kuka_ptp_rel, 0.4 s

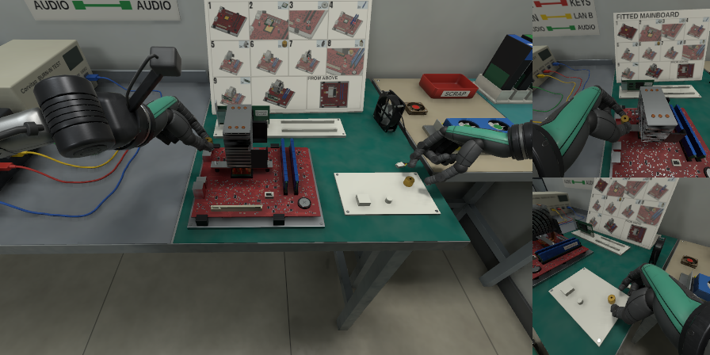R joints 113 77 -115 88 143 -44 -25, 557 -322 40, -12 56 -82, 95 30 7, 19, tips 15 23 124, 15 70 125, 6 44 74, -10 40 66, -21 39 59. L joints 94 60 -82 124 44 -58 104, 567 99 111, 23 -53 -82, -95 -30 -7, 5, tips 17 -32 124, 16 -59 126, 7 -45 63, -10 -43 56, -22 -42 51. Torso joints 161. Base. Camera 191 -2 402, 70 -2 -72, -2 -100 1

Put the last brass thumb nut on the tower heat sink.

R: PTP_REL {A1 -0.07, A2 -0.08, A3 -0.01, A4 -0.09, A5 0.07, A6 0.02, A7 -0.07}
R: GRIP(19.0)
L: PTP_REL {A1 -2.25, A2 -1.60, A3 -3.11, A4 -2.60, A5 -5.39, A6 3.70, A7 2.78}
L: GRIP(0.0)
L: SET_thumb({thumb_x 0.9, thumb_y -1.9, thumb_z -0.3})
L: SET_index({index_x 0.4, index_y 1.0, index_z -1.0})
L: SET_middle({middle_x 0.0, middle_y 0.0, middle_z -1.1})
L: SET_little({little_x -0.3, little_y 0.0, little_z -1.2})
